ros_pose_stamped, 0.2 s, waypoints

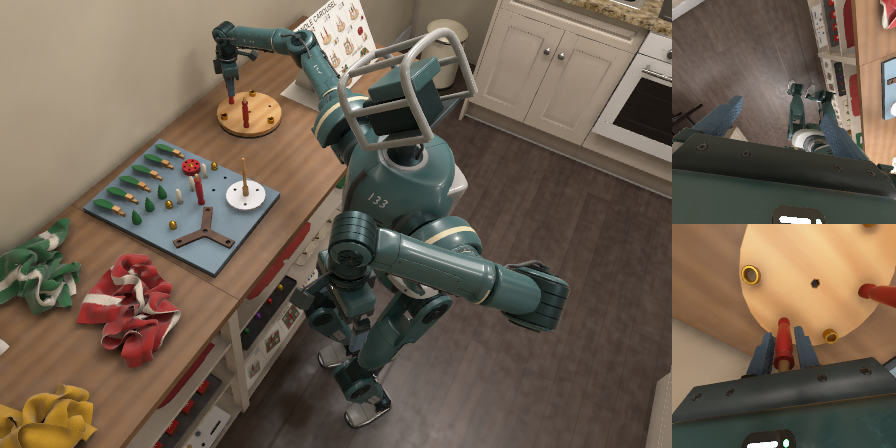R 190 -785 83, 0 0 -100, 12 99 0, 29. L 333 303 449, 0 0 -100, 0 -100 0, 110. Base. Camera 581 668 1232, -32 -54 -78, -90 43 8
right_pose: {position: {x: 0.1905, y: -0.7851, z: 0.0829}, orientation: {x: -0.058, y: -0.998, z: -0.001, w: 0.001}}
right_gripper: {position: 0.0291}
left_pose: {position: {x: 0.3330, y: 0.3032, z: 0.4486}, orientation: {x: 1.000, y: 0.000, z: 0.000, w: 0.000}}
left_gripper: {position: 0.1100}
base: {forward: 0.0000, left: 0.0000, turn_left: 0.000}

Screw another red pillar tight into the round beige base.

right_pose: {position: {x: 0.1911, y: -0.7846, z: 0.0830}, orientation: {x: 0.143, y: -0.990, z: 0.000, w: 0.001}}
left_pose: {position: {x: 0.3333, y: 0.3033, z: 0.4484}, orientation: {x: 1.000, y: 0.000, z: 0.000, w: 0.000}}
base: {forward: 0.0002, left: 0.0001, turn_left: 0.001}
